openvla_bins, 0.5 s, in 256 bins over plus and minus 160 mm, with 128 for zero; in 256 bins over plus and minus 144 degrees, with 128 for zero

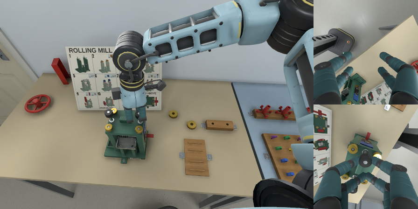R -73 33 491, -9 64 76, 30 75 -60, 17, tips 19 -17 130, 19 16 130, -19 5 126, -19 -5 126. L -460 156 331, 1 63 78, -72 -54 44, 56, tips 19 36 131, 19 -36 131, -19 -36 131, -19 36 131. Base. Camera 1485, 0 -62 -78

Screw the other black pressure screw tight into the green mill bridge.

135 118 136 128 162 170 6 128 125 130 128 131 132 128 131 131 128 125 131 128 128 128 128 128 128 129 128 128 128 128 128 128 128 128 128 128 128 128 128 128 128
